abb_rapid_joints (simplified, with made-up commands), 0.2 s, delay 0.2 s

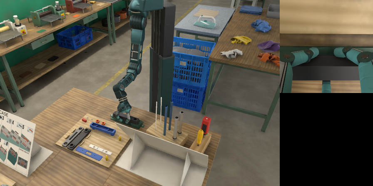R joints -42 7 86 35 -70 116, 327 305 33, 4 3 -100, 17 -98 -2, 45, tips 0 -27 152, 23 13 151, -34 19 153. Torso joints 684. Base. Camera 703 1496 1166, -31 -75 -59, -92 40 -2
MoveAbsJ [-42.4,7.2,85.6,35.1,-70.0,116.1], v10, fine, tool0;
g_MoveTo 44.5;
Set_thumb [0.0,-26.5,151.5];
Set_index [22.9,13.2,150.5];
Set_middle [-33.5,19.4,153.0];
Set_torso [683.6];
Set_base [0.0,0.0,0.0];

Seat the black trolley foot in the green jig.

MoveAbsJ [-42.4,7.1,84.9,35.3,-69.3,115.6], v20, fine, tool0;
g_MoveTo 23.4;
Set_thumb [0.0,-24.6,150.6];
Set_index [20.0,11.5,149.7];
Set_middle [-19.3,9.7,148.9];
Set_base [0.1,0.0,0.0];
